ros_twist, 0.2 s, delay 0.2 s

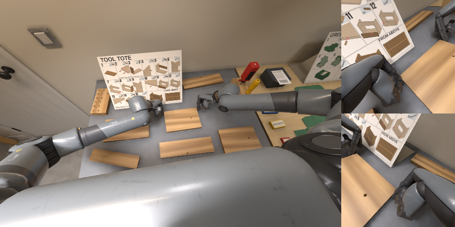R 471 -241 16, -26 27 -93, 93 32 -17, 0, tips 23 43 81, 23 44 122, 6 44 75, -13 40 67. L 472 -15 16, -26 -26 -93, -93 33 17, 0, tips 24 -42 81, 23 -44 123, 6 -44 75, -13 -40 67. Base. Head -9 62. Camera 113 -10 699, 46 -7 -89, -16 -99 0

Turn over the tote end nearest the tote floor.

right_twist: {linear: {x: -0.021, y: 0.001, z: 0.103}, angular: {x: 0.00, y: 0.00, z: 0.00}}
right_gripper: {position: 0.000}
right_thumb: {thumb_x: 0.000, thumb_y: 0.000, thumb_z: 0.000}
right_index: {index_x: 0.003, index_y: 0.010, index_z: 0.004}
right_middle: {middle_x: 0.000, middle_y: 0.000, middle_z: 0.000}
right_ring: {ring_x: 0.000, ring_y: 0.000, ring_z: 0.000}
left_twist: {linear: {x: -0.024, y: 0.002, z: 0.104}, angular: {x: 0.00, y: 0.00, z: 0.00}}
left_gripper: {position: 0.000}
left_thumb: {thumb_x: 0.000, thumb_y: 0.000, thumb_z: 0.000}
left_index: {index_x: 0.002, index_y: -0.011, index_z: 0.003}
left_middle: {middle_x: 0.000, middle_y: 0.000, middle_z: 0.000}
left_ring: {ring_x: 0.000, ring_y: 0.000, ring_z: 0.000}
cmd_vel: {linear: {x: 0.000, y: 0.000}, angular: {z: 0.00}}
head: {pan: 0.00, tilt: 0.00}
